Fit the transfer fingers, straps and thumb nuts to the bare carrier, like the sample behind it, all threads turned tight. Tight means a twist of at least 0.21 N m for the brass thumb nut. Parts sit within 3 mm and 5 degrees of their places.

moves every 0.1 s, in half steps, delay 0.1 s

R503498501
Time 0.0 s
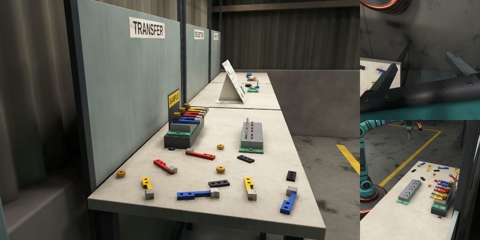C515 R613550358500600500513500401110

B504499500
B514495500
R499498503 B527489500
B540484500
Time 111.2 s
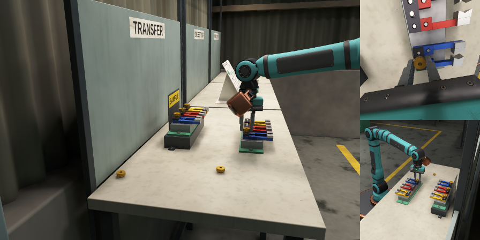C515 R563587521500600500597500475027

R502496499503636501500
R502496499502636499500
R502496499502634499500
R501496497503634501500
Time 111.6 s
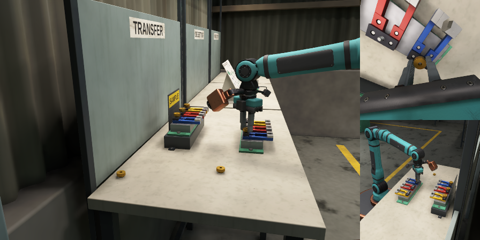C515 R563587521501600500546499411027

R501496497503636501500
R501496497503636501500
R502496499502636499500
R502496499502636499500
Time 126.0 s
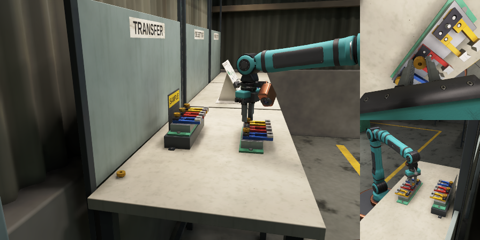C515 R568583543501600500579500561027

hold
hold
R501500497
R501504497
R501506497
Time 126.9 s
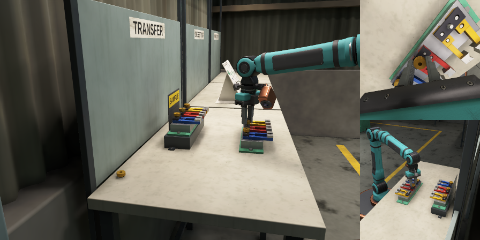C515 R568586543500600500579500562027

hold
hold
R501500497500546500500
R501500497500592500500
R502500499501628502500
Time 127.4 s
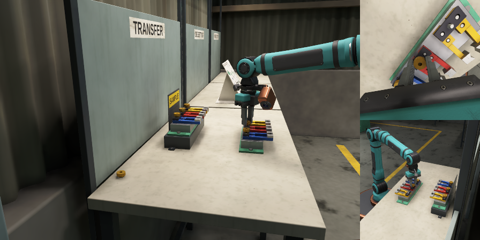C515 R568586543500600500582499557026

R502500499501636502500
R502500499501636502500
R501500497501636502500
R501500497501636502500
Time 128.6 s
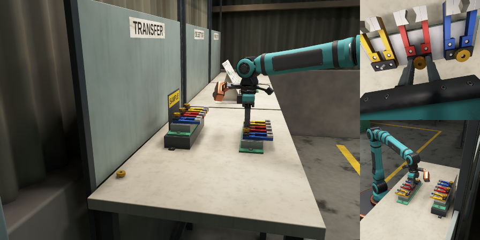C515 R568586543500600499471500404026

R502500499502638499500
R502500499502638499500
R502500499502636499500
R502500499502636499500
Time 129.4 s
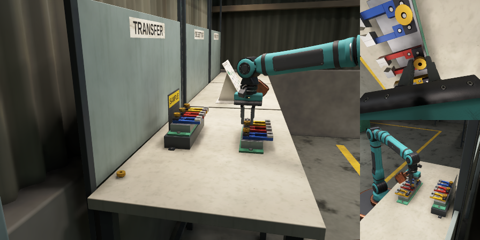C515 R568586543500600500408500539026

R501498497500636500500
R502498499500634500500
R504498499500636500500
R504498499500636500500
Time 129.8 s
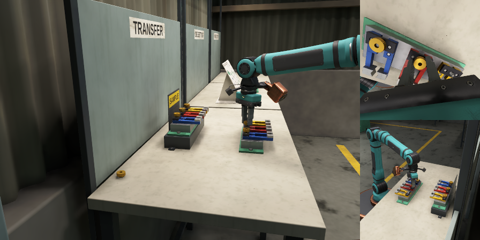C515 R568586543500600500467500595026

R502498499500628500500
R501498497500588500500
R501498497500544500500
hold
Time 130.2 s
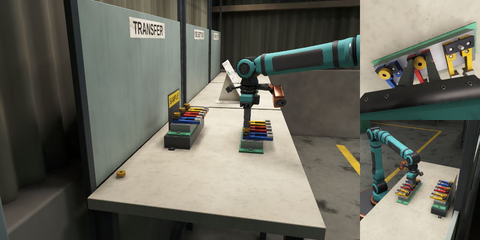C515 R568586543500600500542500591026

hold
hold
R504498499500454500511
R504498499500408500500
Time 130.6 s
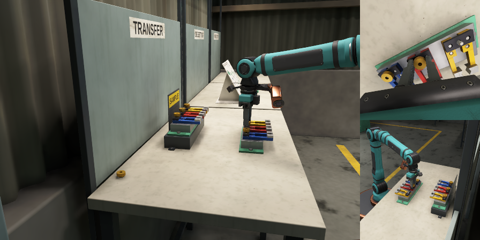C515 R568586543500600500546500589026

R504498499500374500500
R501498497500366500500
R501498497500364500500
R501496497500364500500
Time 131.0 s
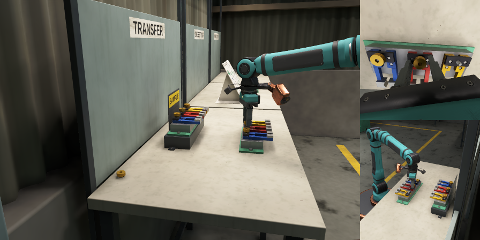C515 R568587543500600500484500599037

R502496499500364500500
R502496499501364502500
R502498499501364502500
R503498497501364502500
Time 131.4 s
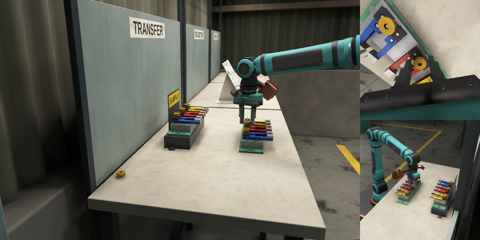C515 R568587543500600499416501554037

R503498497502364499500
R501498497502364499500
R502496499501366502500
R502496499501366502500
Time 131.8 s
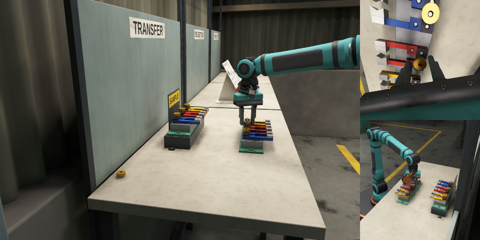C515 R568587543501600500404501473037

R504496499501366502500
R503498497500364500500
R502498499500364500500
R502498499500364500500
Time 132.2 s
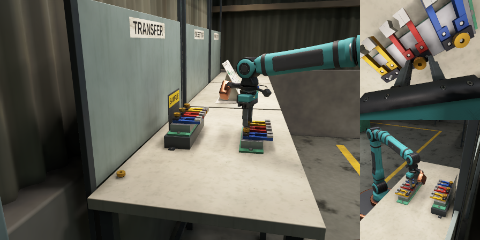C515 R568587543500600500455501411037

R502496499498364501500
R503496497498364501500
R502496499498364501500
R502498499500366500500
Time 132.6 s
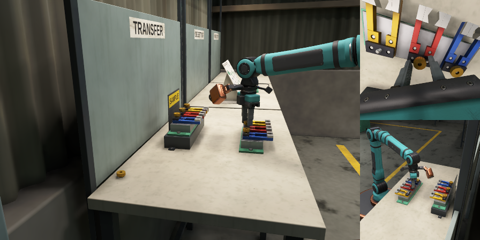C515 R568587543500600500537500407037

R502498499500366500500
R501498497500366500500
R501496497500364500500
R501496497499364498500
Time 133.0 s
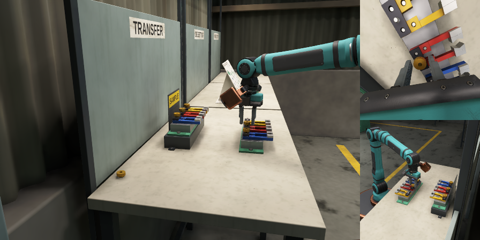C515 R568587543500600501594500465037

R502498499499364498500
R502498499499372498500
R502498499500412500500
R503496497500456500500
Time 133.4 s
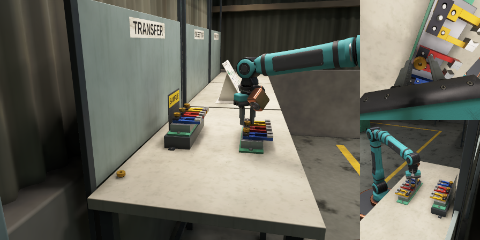C515 R568587543500600500589500545037

hold
hold
R502498499
hold
hold
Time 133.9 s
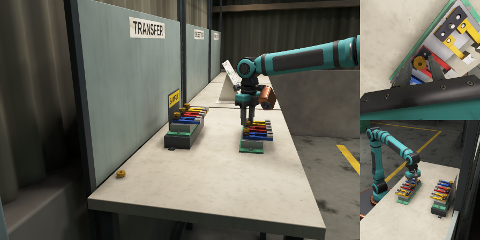C515 R568587543500600500579500562037

R501498497500546500463
R501498497500592500500
R502498499500628500500
R502498499500634500500
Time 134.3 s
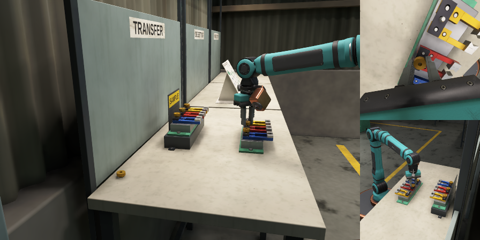C515 R568587543500600500595500532026

R502496499501636502500
R502496499501636502500
R502496499501636502500
R502496499500636500500
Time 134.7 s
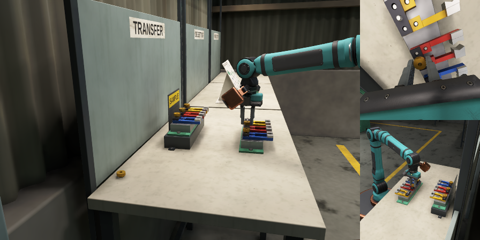C515 R568587543500600500587500451026

R502496499502636499500
R504496499502636499500
R504496499502636499500
R504496499503636501500
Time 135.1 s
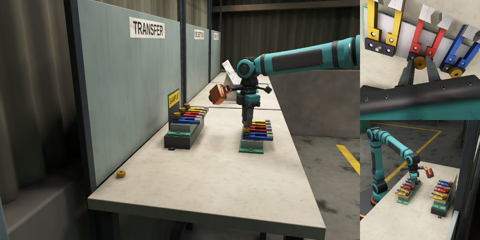C515 R568587543500600499522499402026

R503496497502634499500
R503496497502634499500
R503496497502636499500
R504496499502636499500
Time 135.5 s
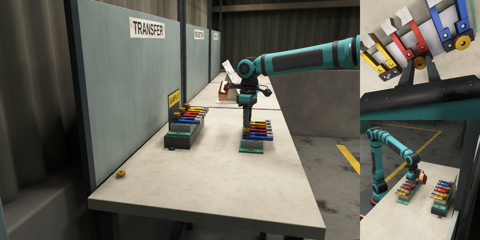C515 R568587543500600500443500418026

R504496499500636500500
R504496499500636500500
R504496499499636498500
R501496497499634498500
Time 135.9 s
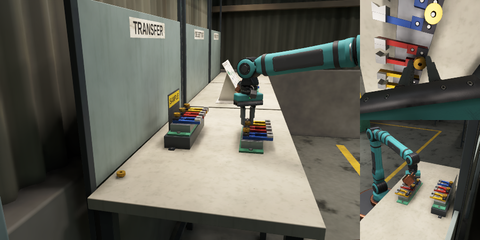C515 R568587543499600500401499488026

R501496497499634498500
R501496497500636500500
R501496497500636500500
R503496497500636500500
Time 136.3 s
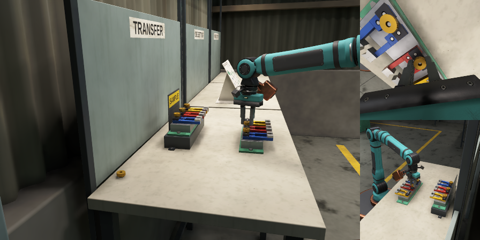C515 R568587543500600500425499566026

R503496497500636500500
R501496497500636500500
R501496497498636501500
R502496499498628501500
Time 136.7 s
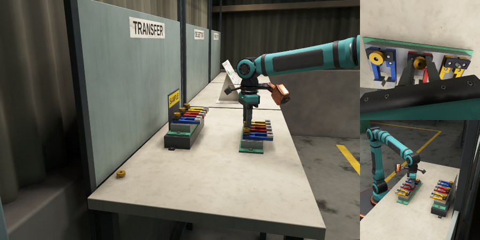C515 R568587543500600501499499600026

R502494499498588501500
R502494499500544500500
hold
hold
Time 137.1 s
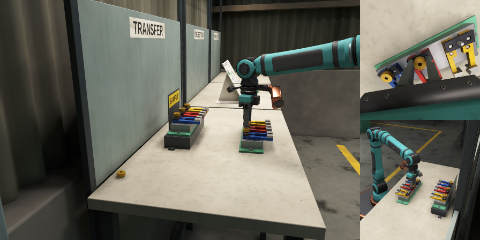C515 R568587543501600500546500589026

hold
R501494497500454500511
R501494497500406500500
R501496497500372500500
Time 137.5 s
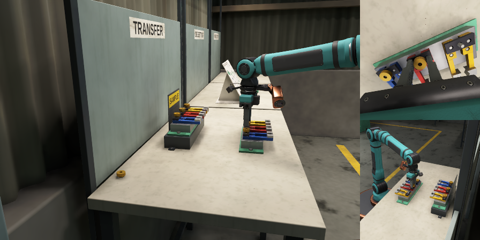C515 R568587543500600500534500594037

R504498499500366500500
R504498499500364500500
R502498499500364500500
R501498497500364500500
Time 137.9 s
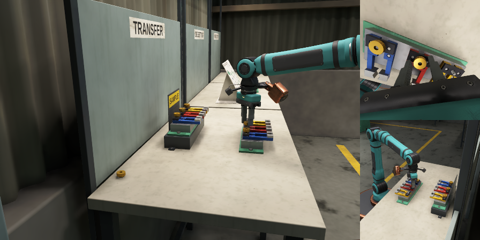C515 R568587543500600500454500589037

R501498497500366500500
R503496497500364500500
R504496499501364502500
R502498499501364502500
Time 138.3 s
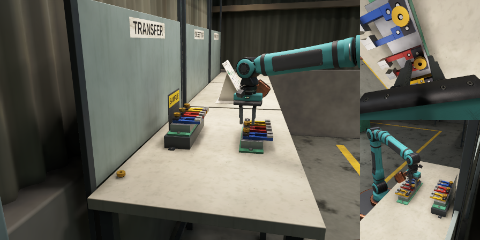C515 R568587543501600500403501525037

R502498499501366502500
R501498497501366502500
R501496497501364502500
R503496497500364500500
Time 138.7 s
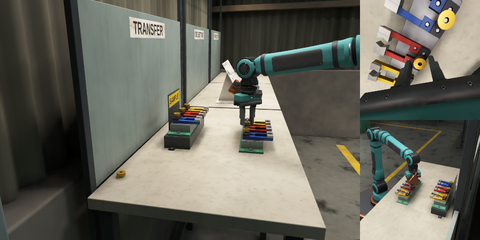C515 R568587543500600500417500445037

R504498499500364500500
R502498499500366500500
R502498499501364502500
R502496499501364502500
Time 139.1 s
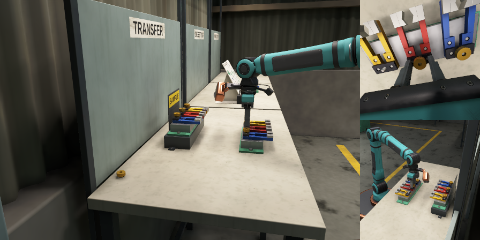C515 R568587543501600500485500401037

R504496499498364501500
R502496499498366501500
R501498497500366500500
R501498497500364500500
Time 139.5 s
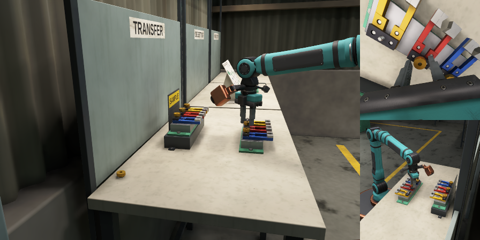C515 R568587543500600500564500423037

R503498497500364500500
R502498499499364498500
R502498499499366498500
R502496499499364498500
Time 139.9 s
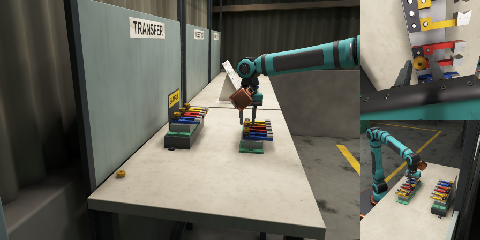C515 R568587543500600500600500496037

R501496497500372500500
R501496497500410500500
hold
R502498499
